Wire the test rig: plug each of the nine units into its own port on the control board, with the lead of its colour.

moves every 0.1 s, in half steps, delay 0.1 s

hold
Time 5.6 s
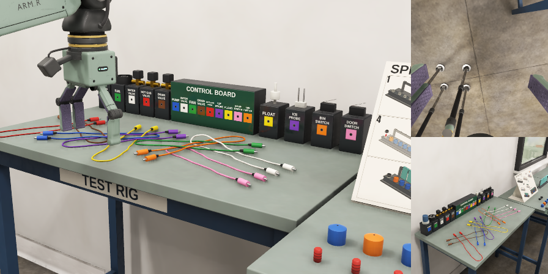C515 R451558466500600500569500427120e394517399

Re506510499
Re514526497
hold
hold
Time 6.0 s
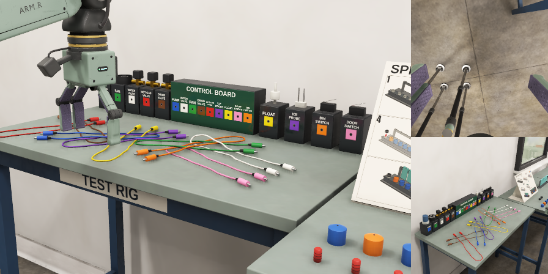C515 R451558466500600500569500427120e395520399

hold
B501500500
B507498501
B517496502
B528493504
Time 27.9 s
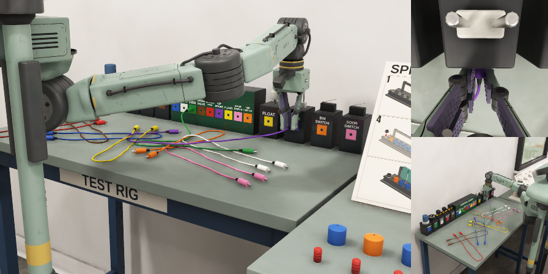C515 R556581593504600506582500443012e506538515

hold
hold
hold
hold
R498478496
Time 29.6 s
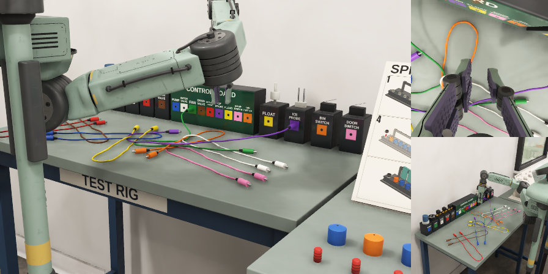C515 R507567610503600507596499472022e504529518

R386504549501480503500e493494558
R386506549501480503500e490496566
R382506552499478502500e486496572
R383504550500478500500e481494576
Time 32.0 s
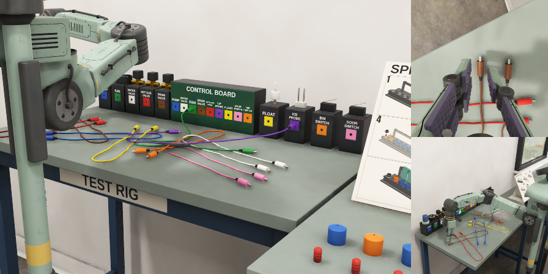C515 R381579661496600506587500550021e449531597

R513524484500498500500
R515542481500494500500
R514552483500494500500
R507548490e517520497
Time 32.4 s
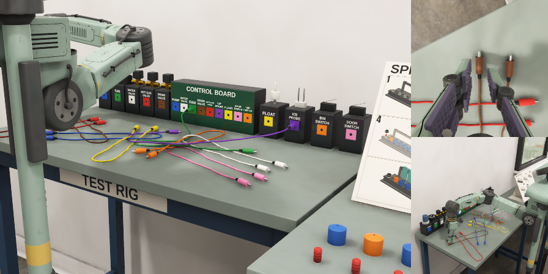C515 R383584659496600506586500551022e453533596

R502534497e504510501
R500518500
R500506500
hold
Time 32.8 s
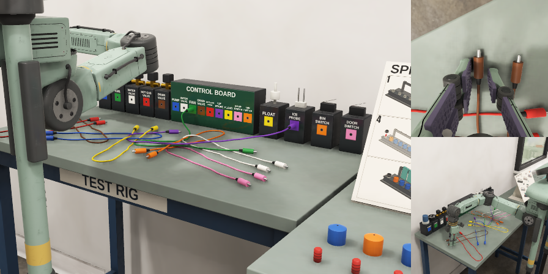C515 R384592657496600506585500552021e455536596

hold
R500502500500498500478
hold
hold
hold
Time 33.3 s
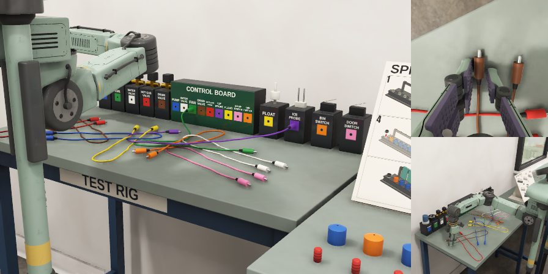C515 R384592657496600506585500553015e455537596

hold
hold
hold
hold
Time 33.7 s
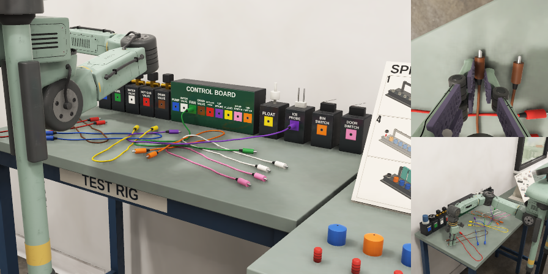C515 R384592657496600506585500553011e455537596

hold
hold
R500474500500502500500
R503446499500506500500
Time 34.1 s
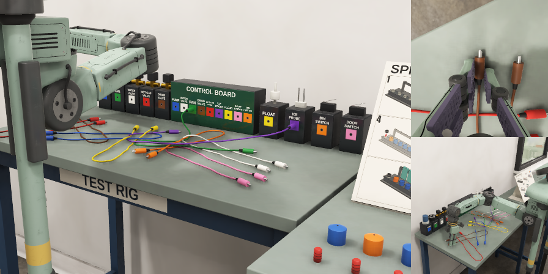C515 R384592657496600506585500553011e455537596

R518416498500522500500e500452488
R541398496500540500500e510438478
R570404489500548500500e530444465
R596426484498552499500e549458455
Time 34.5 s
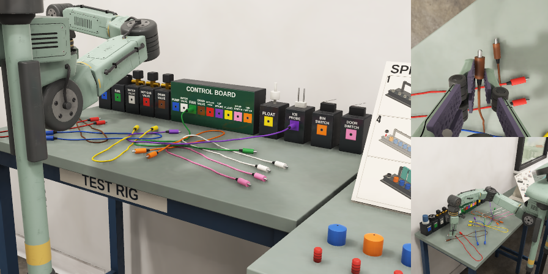C515 R390573657497600507594500534011e457527593

R612446483497552501500e559468448
R619462483500550500500e562476443
R627488481500550500500e566488440
R629510479498552499500e563498441
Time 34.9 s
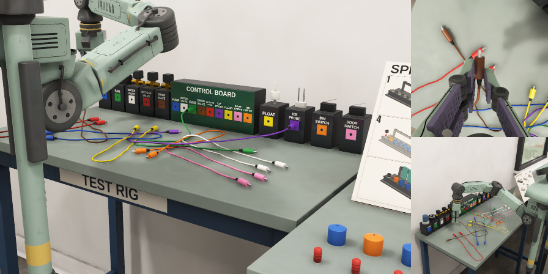C515 R415562653500600508600500495011e469520582

R620534481498552499500e557510446
R613550485498550499500e552518450
R606560496500546500500e542522461
R601564507500542500500e533528472
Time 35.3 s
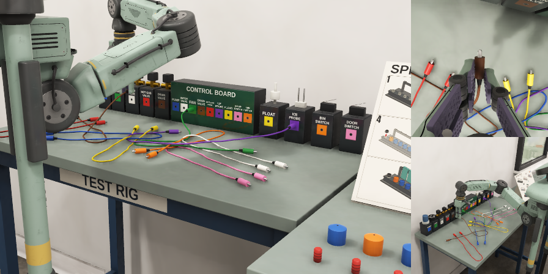C515 R442570650503600506590500457011e483522569

R572556518500526500500e516528494
R541542525e502522508
R517522518e496508509
R506506506501500498500e499506504
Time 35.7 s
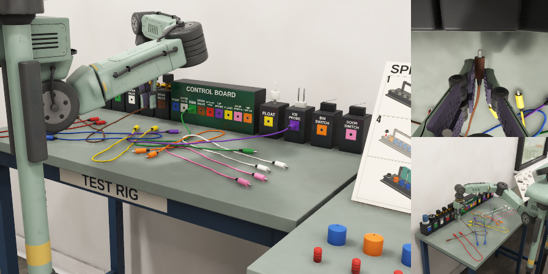C515 R455581654503600505582500443011e487527567

hold
hold
hold
R504498508
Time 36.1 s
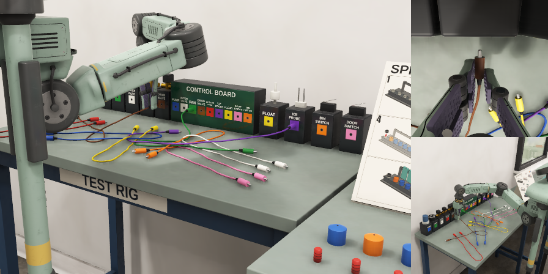C515 R456582654504600506582500443011e487528567

R509500515
R511502517
R509500515
R510498514
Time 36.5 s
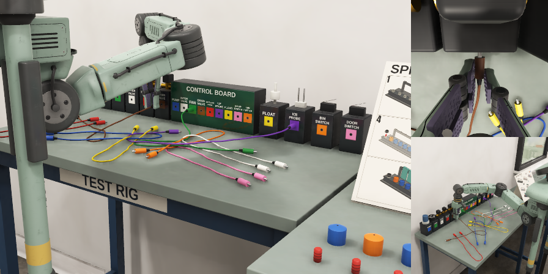C515 R457582657504600505582500443011e486529569

R512500515
R512500518501500498500
R514500519
R511500517
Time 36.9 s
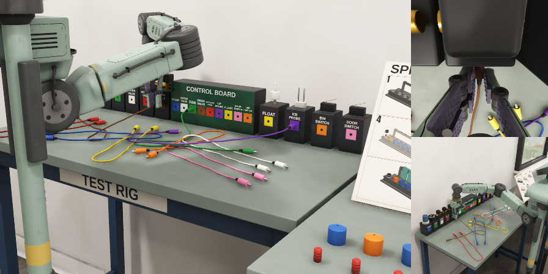C515 R459581660504600505582500443011e484530571

R508500513
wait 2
R504500508
R502500504e503490492
R500500500
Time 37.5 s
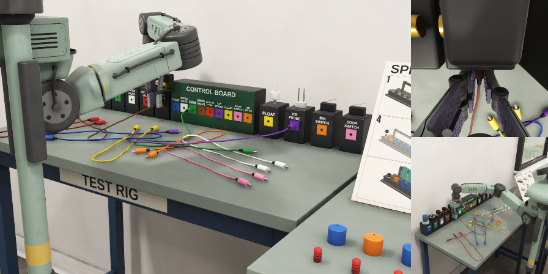C515 R460581660504600504583499444011e484530572

R498500499
hold
hold
hold
hold
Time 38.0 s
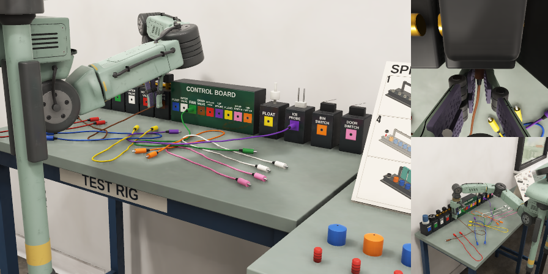C515 R460582660504600506582500443011e485529571

R497498498
hold
hold
R497498498499500502511
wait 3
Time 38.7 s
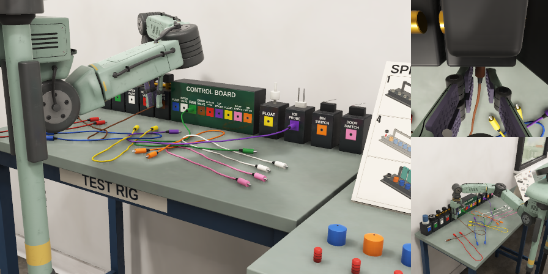C515 R459581660504600506582500443020e484529571

hold
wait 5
R502502501
hold
hold
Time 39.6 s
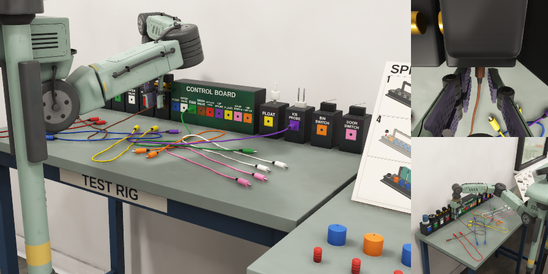C515 R459582660504600506582500443022e484529571

hold
R496476495
R494452487500496500500
R494436470500476500500
R493436452500454500500e516470461
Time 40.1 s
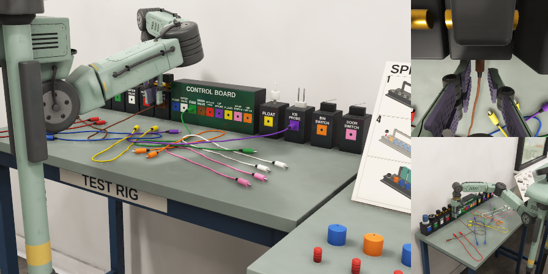C515 R459576659504600506583500444022e484527570

R499454432500434500500e530480443
R502478417500422500500e542502432
R505494412500418500500e546518430
R506504411497416501500e542526432
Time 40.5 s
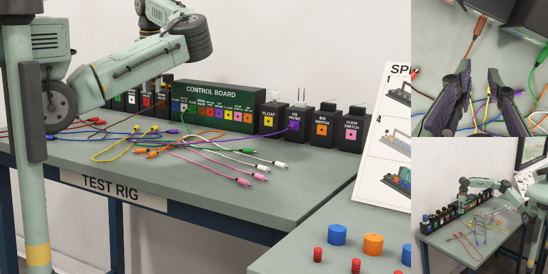C515 R458567647502600508598500480022e491524558

R506508408497414501500e539530430
R506508408497414501500e535532429
R508508407497414501500e526514424
R508508405497412501500e522510419
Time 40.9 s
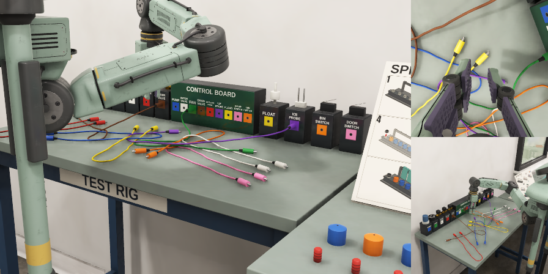C515 R460567625497600507587499549022e500529542

R507506406499412502500e516504417
R507508406497412501500e512502417
R507508406498412499500e504494414
R507508406497414501500e500494413
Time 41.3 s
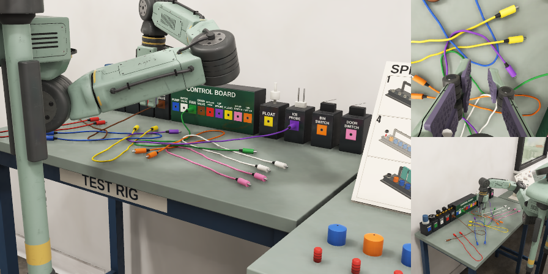C515 R462569604494600503538499593022e504530524

R506506411497416501500e498502420
R506506418499420502500e492498425
R506510415499420502500e484490415
R506512411497418501500e478486409
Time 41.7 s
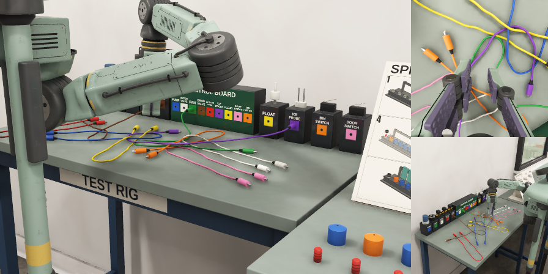C515 R463570584494600499475499597022e504530505

R507518413497420501500e478502416
R507526423497424501500e478508421
R505534446500444500500e482518443
R501534469500466500500e495528471
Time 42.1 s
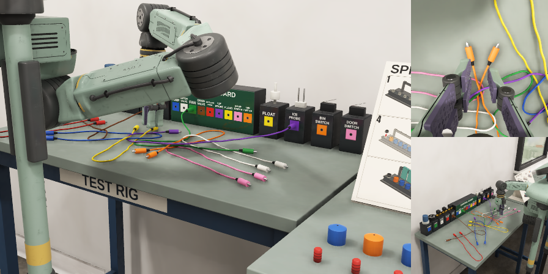C515 R465574568495600495429500570022e499530485

R502522487e500518493
R502508497497496501500e502504497
hold
R499500502500500500500
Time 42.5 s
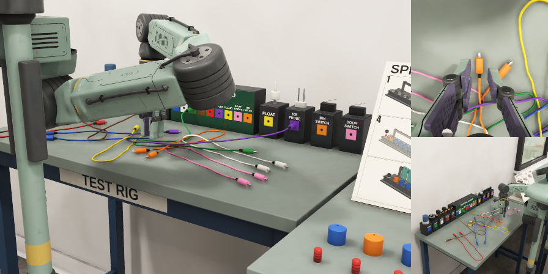C515 R466579561496600494415500552022e498534481

R499502502
R503512507
R508524513
R511540517500502500500
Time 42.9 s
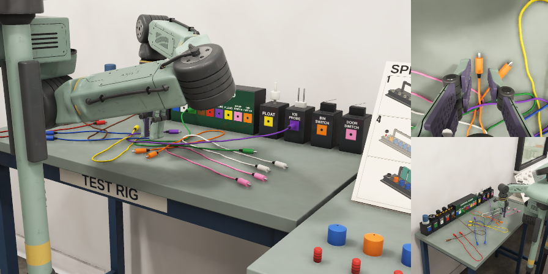C515 R466580562496600494415500552022e499534482

R509550515e508518510
R504546508
R499534502
R498518499
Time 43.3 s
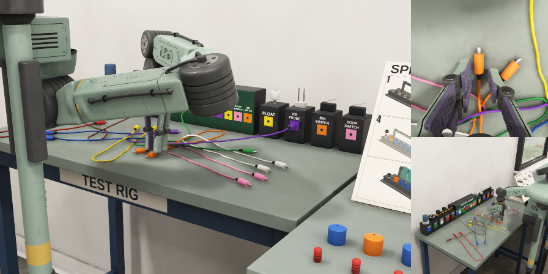C515 R467590565496600494415500553022e500538484

hold
hold
R500502500500500500478
hold
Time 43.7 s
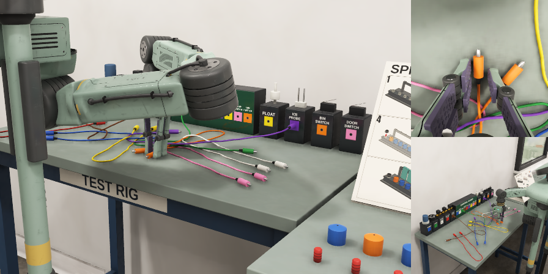C515 R467592565496600494415500553022e501539484

hold
hold
hold
hold
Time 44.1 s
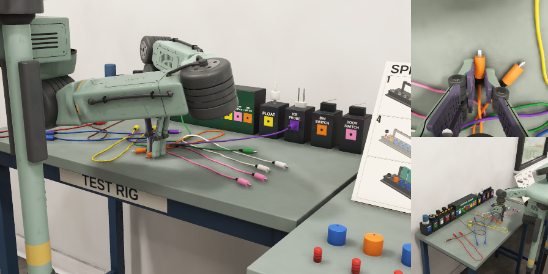C515 R467592565497600494415500553012e501539484

hold
hold
hold
hold
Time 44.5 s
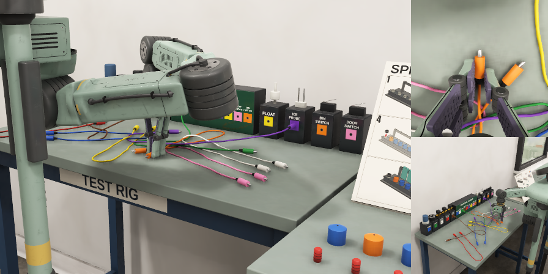C515 R467592565497600494415500553011e501539484

R500478500
R500454500500508500500
R505440503500534500500e489454495
R510434507500562500500e481438492
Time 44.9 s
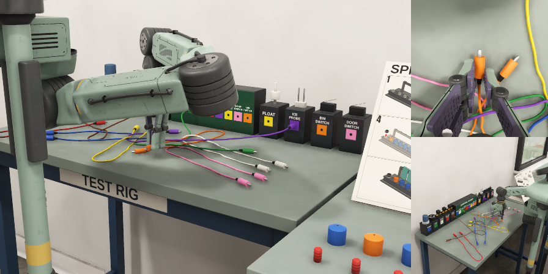C515 R467587565496600495416500555011e500537484

R521432516500580500500e478434493
R531436523499586502500e476434496
R542444530499586502500e476434503
R549454535500584500500e491464513
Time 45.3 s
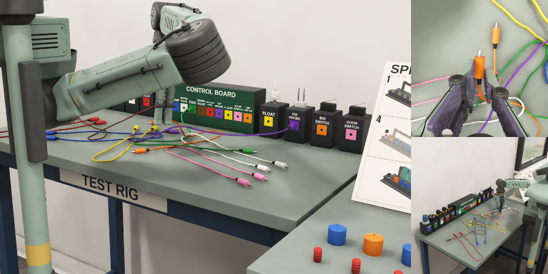C515 R473571569493600497466500594011e496523483

R549464535501580498500e501486517
R548472536501578498500e507496522
R551478539501582498500e508496524
R559482541501586498500e513506530
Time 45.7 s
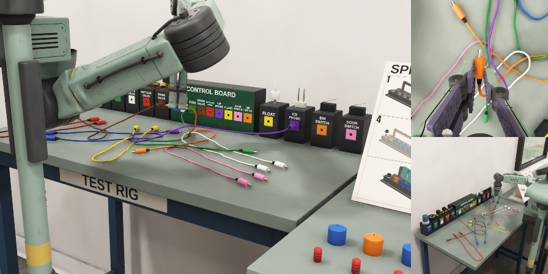C515 R484563577493600502527500596011e495518487

R561492542500586500500e511502534
R561502545500588500500e515508536
R561514545499588497500e513506535
R559524541499586497500e513510535
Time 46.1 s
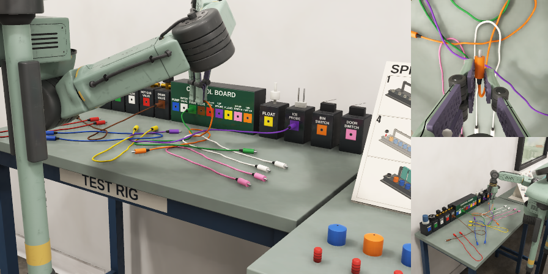C515 R497562587495600505581501559011e498519494

R554528538501584498500e513516530
R547530534501578498500e508508527
R550536537501580498500e510510533
R550538540501584498500e514522540
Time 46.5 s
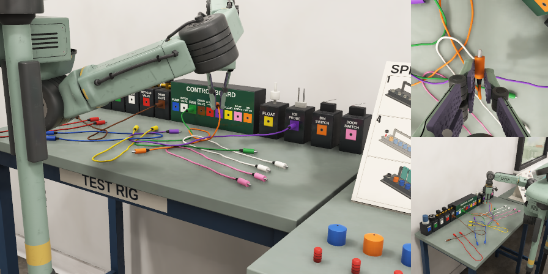C515 R509569596500600507600500499011e500521502

R551544543500584500500
R548544544501572498500
R539540540501542498500
R527534532501514498500
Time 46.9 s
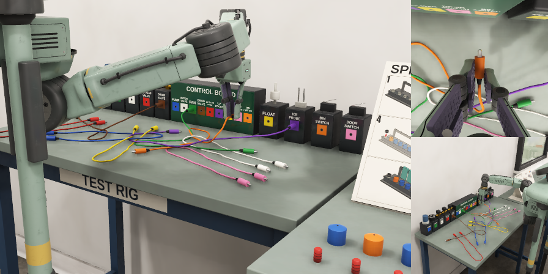C515 R519578605503600505584500445011e503525512

R515520517
R504506505
hold
hold
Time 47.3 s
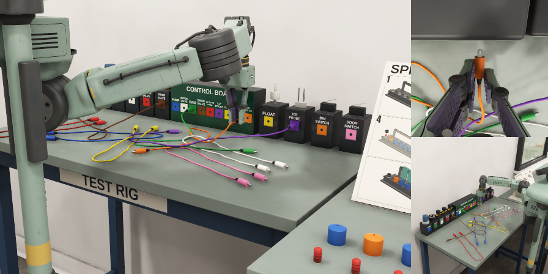C515 R522582609504600506582500443011e504528516

R504500508
R510500514e499496516
R511500517
R509500515
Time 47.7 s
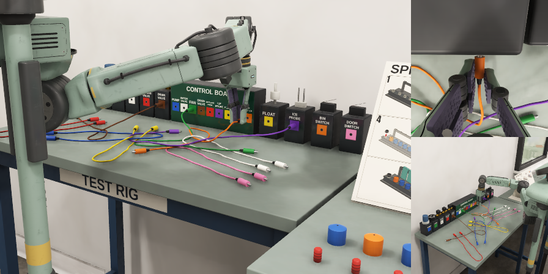C515 R523582610504600506582500443011e504528518

R510500514
R512500515
R512500518
R514500519
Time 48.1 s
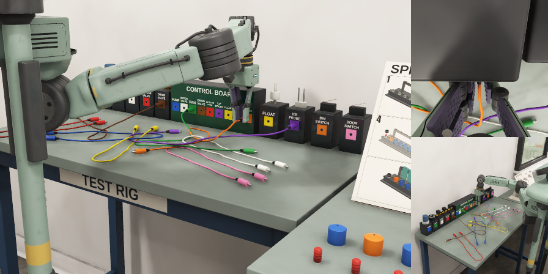C515 R525581613503600505583500444011e504528522

R512502518
hold
hold
hold
R504502508
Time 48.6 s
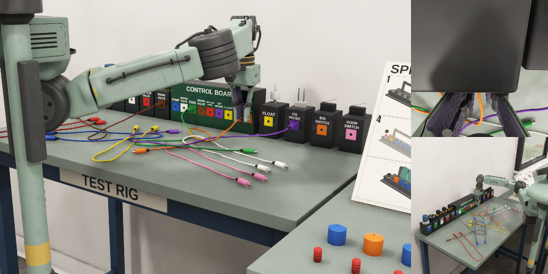C515 R526581614503600504583500444011e504529524

R502502504
R500500500
R498500499
hold
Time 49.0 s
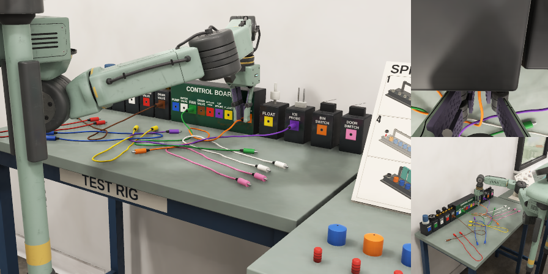C515 R526581614504600505583500444011e504529523

hold
R498500499500500500510
hold
hold
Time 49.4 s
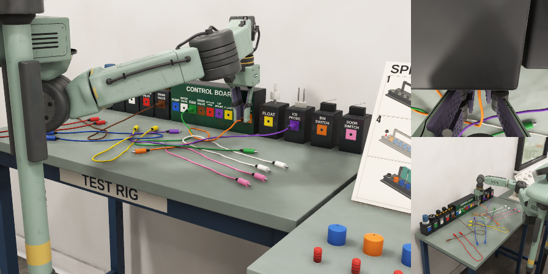C515 R526582614504600506583500444011e504529523

hold
hold
hold
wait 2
R498480496e495484497
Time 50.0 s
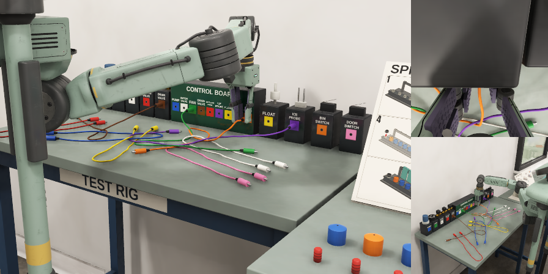C515 R526582614504600506583500444021e504529523

R495456489500502500500e493474493
R493436471500514500500e489464476
R494434451500528500500e486456460
R499452425500544500500e488468435
